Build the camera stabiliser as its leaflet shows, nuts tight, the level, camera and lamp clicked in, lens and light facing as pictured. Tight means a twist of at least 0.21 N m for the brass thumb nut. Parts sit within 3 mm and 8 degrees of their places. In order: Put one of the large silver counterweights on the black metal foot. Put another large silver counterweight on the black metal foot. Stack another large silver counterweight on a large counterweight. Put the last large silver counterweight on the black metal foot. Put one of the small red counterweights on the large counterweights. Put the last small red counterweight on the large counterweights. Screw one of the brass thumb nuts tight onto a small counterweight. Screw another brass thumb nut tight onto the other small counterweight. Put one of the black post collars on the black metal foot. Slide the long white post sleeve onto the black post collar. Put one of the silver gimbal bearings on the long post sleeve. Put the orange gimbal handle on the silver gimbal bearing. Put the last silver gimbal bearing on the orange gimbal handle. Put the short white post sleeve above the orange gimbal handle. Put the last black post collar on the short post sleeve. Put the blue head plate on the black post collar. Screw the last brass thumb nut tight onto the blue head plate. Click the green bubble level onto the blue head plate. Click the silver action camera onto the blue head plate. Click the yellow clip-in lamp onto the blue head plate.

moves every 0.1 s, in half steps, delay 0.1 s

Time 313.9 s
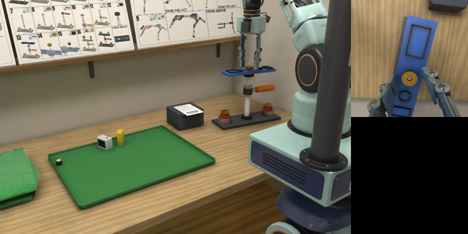C521 R572580596500600500425500566046e570489510

R500500500500500500460
R500500500
hold
R500500500500508500500
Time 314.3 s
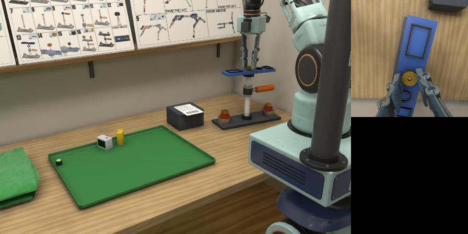C521 R573580596500600500425500566027e570489510

R500500500500544500500
R500500500500582500500
R499500502500600500500
R499500502500602500500e475508501
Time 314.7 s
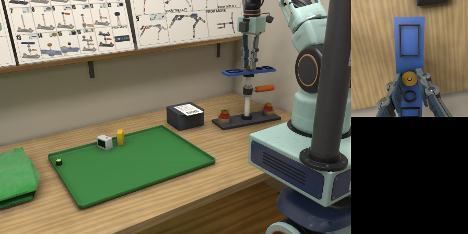C521 R572580596500600500458500591027e568490510

R499500502500602500500
R500500500500604500500
R500500500500604500500
R500500500500602500500e475512501
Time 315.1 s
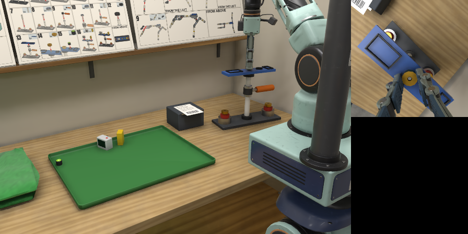C521 R572580596500600500533500594027e563491511

R502500501500602500500
R502500501500602500500
R502500501500604500500
R502500501500602500500
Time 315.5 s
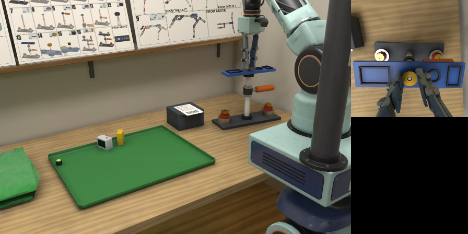C521 R573580596500600500590500544027e558494511

R502500501500604500500e475514501
R502500501500604500500
R500498500500604500500
R500498500500604500500
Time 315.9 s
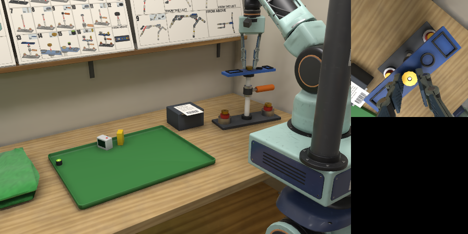C521 R573580596500600500595500468027e553497511

R500498500500602500500e479518500
R500498500500604500500
R500498500500604500500
R500498500500604500500
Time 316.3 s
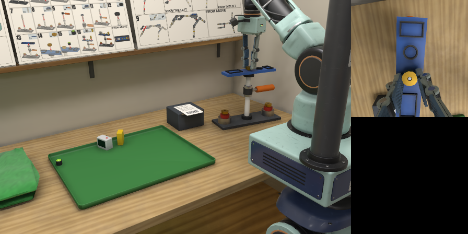C521 R573580596500600500546500411027e549500512

R500498500500604500500e479518502
R500498500500604500500
R500498500500604500500
R500498500500598500500
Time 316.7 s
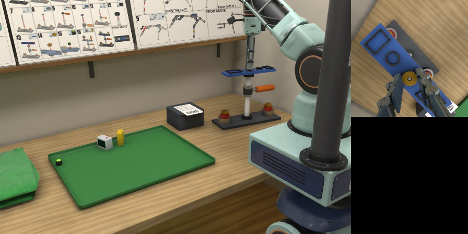C521 R573580596500600500470500404027e545504512

R500498500500560500500e487514500
hold
R500500500502506501500
hold
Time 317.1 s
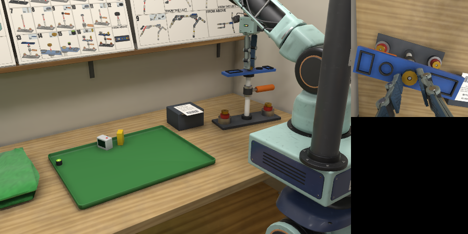C521 R573580596500600500439500421029e544505512

hold
R500500500499538498500
R500500500498570499500
R500500500500550500500
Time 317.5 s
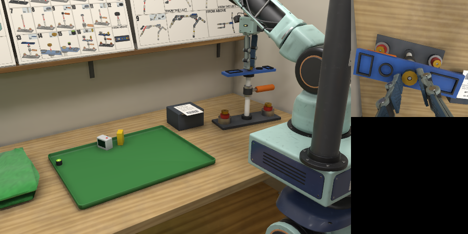C521 R573580596500600500425500433030e543507513

R501500498502520501500
hold
hold
R500500500498498499514
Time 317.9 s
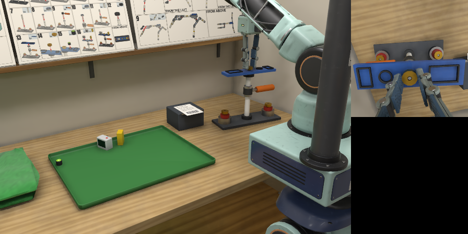C521 R573580596500600500416500446028e543506512

hold
R500500500500500500500
hold
R500500500500492500500
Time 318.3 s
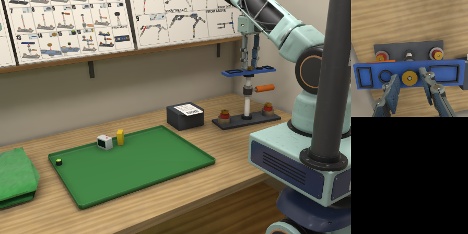C521 R573580596500600500416500446042e543507513

R500500500500454500500
R500500500500412500500e509488496
R502498501500392500500
R500496500500398500500
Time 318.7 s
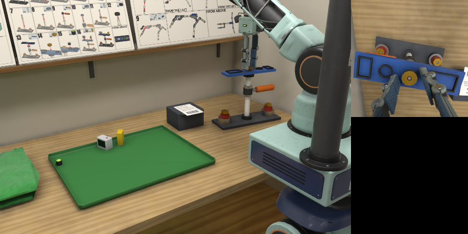C521 R573580595500600500447500415042e545504512

R498478499500436500500
R495460496500476500500
R480452490502494501500
R460456480501496502500
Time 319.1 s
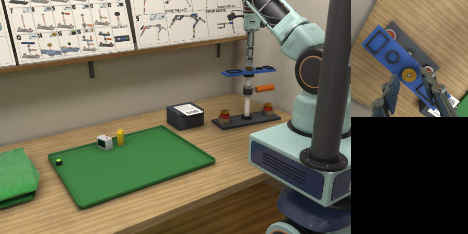C521 R572574595500600500485500401042e547499510

R436470469499492504500e471480462
R416488459499490504500e459482455
R405506454499490504500e457482448
R404516451501488504500e459484448
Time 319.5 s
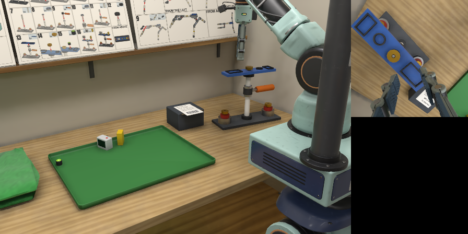C521 R556569588497600500491500400042e539495500

R405522454500488506500e462488451
R405528454498488506491
R405532454498488506500
R406534452498488506500
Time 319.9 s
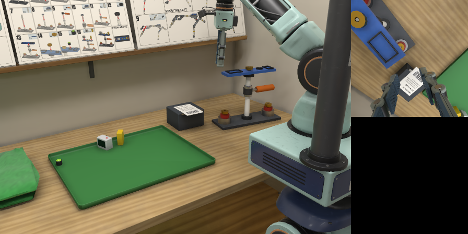C521 R536575578493600500500500400036e531493490

R407534454501488504500
R409536455501488504500e469508464
R407536454498488506500e468512468
R407536454498490506500
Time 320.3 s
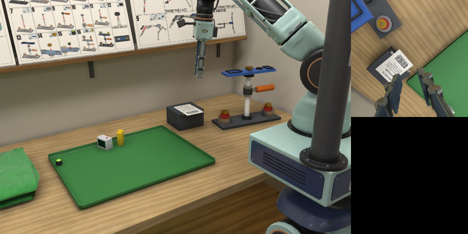C521 R515582568490599499509500400033e524494482

R407536454498490506500
R408538452498488506500
R407536454498488506500
R407536454500488506500e474522476
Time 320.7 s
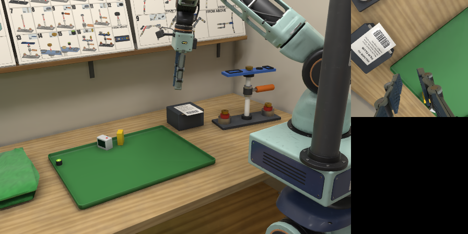C521 R495590558486599497517500402033e519497476

R407536454500488506500e471526477
R407536454498488506500
R409536455498488506500
R409536455498488506500
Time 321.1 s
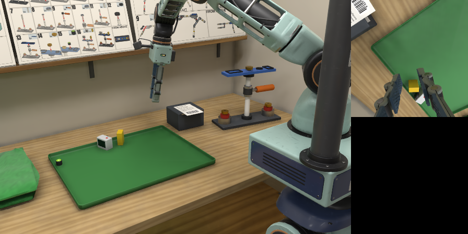C521 R474598548483598495527500404033e513503472

R409536455498488506500
R407536454498488506500e474538488
R408538452498488506500e474544490
R409540455498488506500e479544494
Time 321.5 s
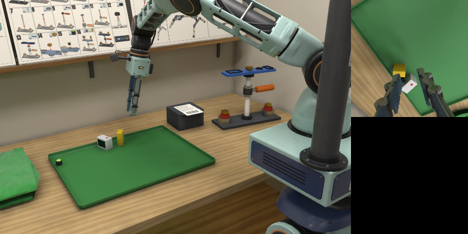C521 R454606538480598492535499406033e508511471

R410540457498488506500e479550500
R411542455499488504500e477558502
R413546456501488502500e479564502
R415550456501488502500e480574511
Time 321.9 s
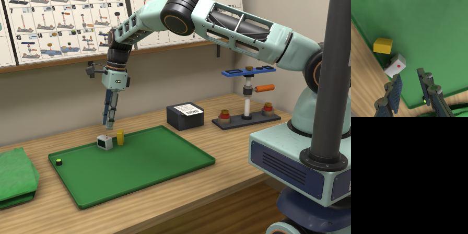C521 R435615529479597489544499410033e502524471

R427552464499488502500
R443550475499490502500
R465540486499494502500
R483528493499496504500
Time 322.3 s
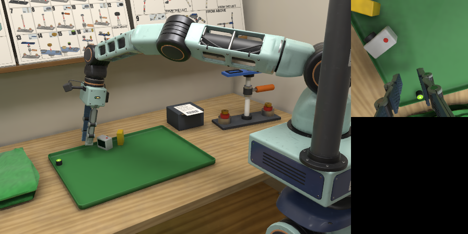C521 R420626521481597488551499414033e501541477

R492514498
hold
R499500502
hold
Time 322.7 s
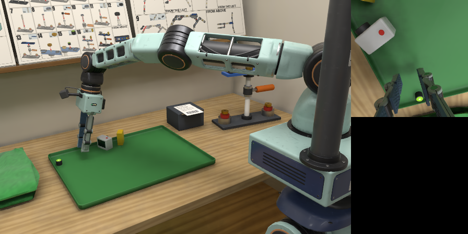C521 R419629521479597487552500415033e501542477

hold
hold
B500502500
B500508500
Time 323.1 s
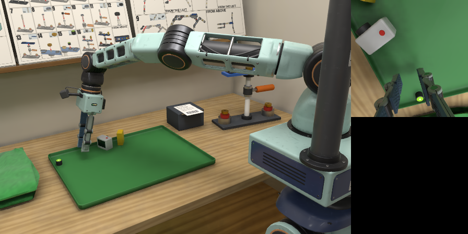C521 R418629521479597487552500415033e501542477

B500516500
B500523500
B500528499
B500531499
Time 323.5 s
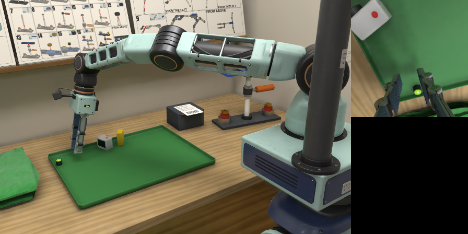C521 R411629516479597487552500415033e493542472

B500530500
B500526500
B500519500
B500512500
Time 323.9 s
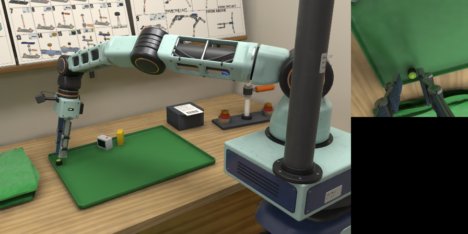C521 R401629510479597487552500415033e483542466

hold
hold
hold
hold
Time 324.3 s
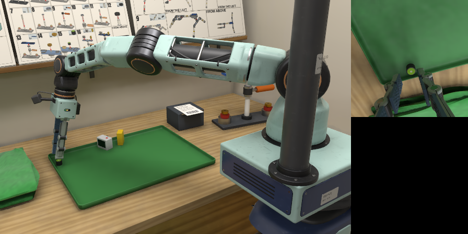C521 R400629510479597487552500415033e483542466

hold
R503510497
R506522493
R504524493
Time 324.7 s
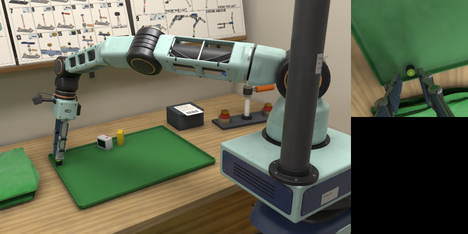C521 R401632509479597487552500414033e482542465

R501520496
R502512501
hold
hold
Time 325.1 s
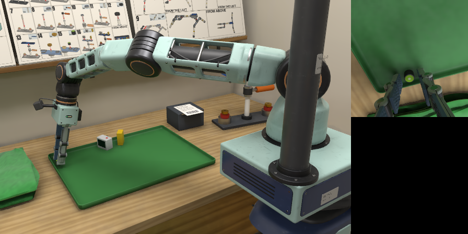C521 R401634508479597487552500415033e482543464

R500500500500500500482
hold
hold
hold
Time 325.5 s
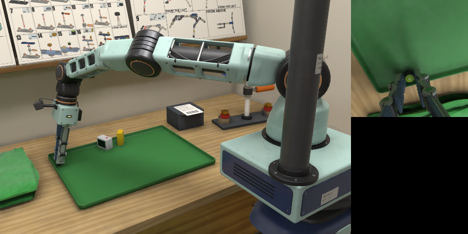C521 R401634508479597487552500415019e482543464

hold
hold
R502480501500502500490
R509458505500506500490
R528440517502512501490
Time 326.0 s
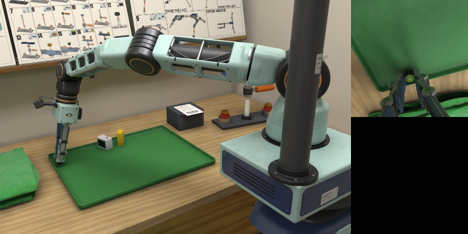C521 R402630509479597487550500413019e482539463

R554438528501518498500
R573440536501522498500
R585446544501524498500e517422478
R591452545499524498500e521434485
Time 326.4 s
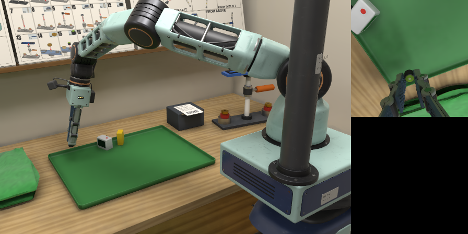C521 R417617516476597492536501407019e485520457

R594456548499522498500e524440495
R596460549499522498500e525444499
R594464548501522498500e526450503
R594466550501520498500e527456508
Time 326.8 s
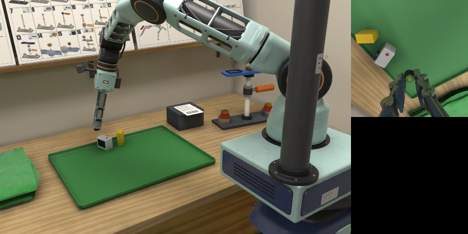C521 R437608526475597496519500402019e491507456

R594466550499520498500e526464512
R596466551499520498500
R596468549501518498500
R596468549501518498500
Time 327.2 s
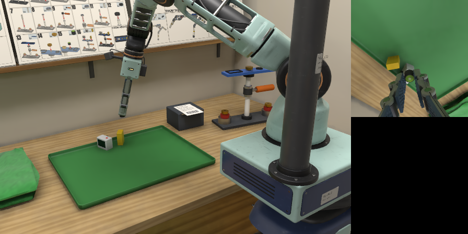C521 R458601537475597499505500400019e497498460

R596468549501520498500
R594468548498520499500e525480520
R596468549498518499500e525484522
R596468549501518498500e528484527
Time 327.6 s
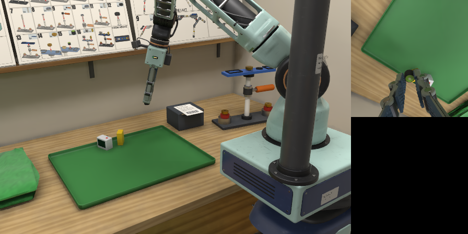C521 R479594547475597502490500400019e504493464

R594468548501518498500e528484527
R596468549500518500500e529488529
R596468549500518500500e530490534
R594468548500518500500e530492534
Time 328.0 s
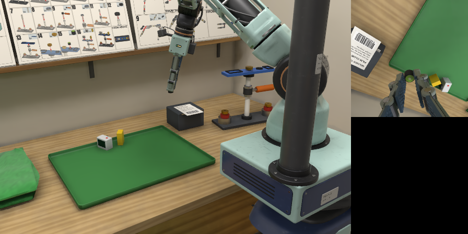C521 R500587557476597506477500403019e510490471

R594468548501518498500e529496536
R596468549501518498500e531498538
R596468549500518500500e534500541
R594468548500518500500e534502541
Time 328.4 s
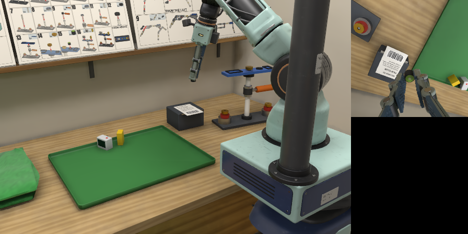C521 R521580568477597509464500407019e517489479

R594468548500518500500e536506542
R594468548500518500500e539508545
R596470549500520500500e543510546
R596470549500520500500e545512546
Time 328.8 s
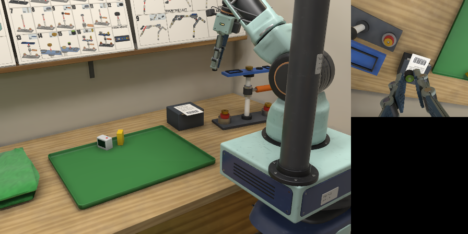C521 R542573578479597511451499413019e526491489

R596472549502520499500e547516547
R598476551502520499500e551520548
R598480551502520501500e558524550
R598486549502520501500e563524549
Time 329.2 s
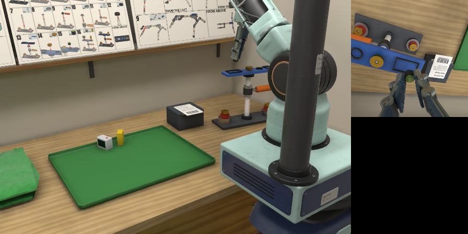C521 R563567589481597514438500421019e538496500

R595494546502520501500e563530548
R580508540502518501500
R561524532500514500500
R536530521501508498500
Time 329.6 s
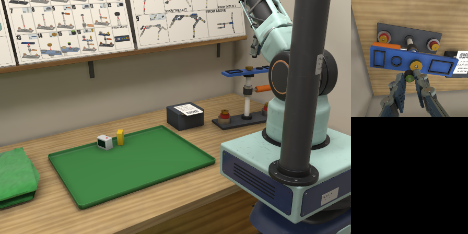C521 R581569597482597516429499430019e550503509

R516528509502504499500
R504516501
hold
hold
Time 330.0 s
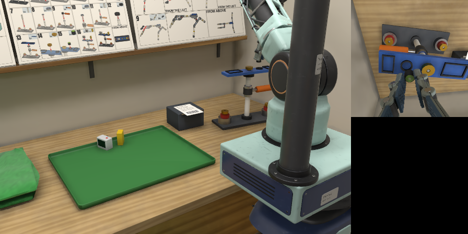C521 R583572599483597518427500431019e551504510

R502516501496500499500
R506530502494500498500
R506532502
R504524501
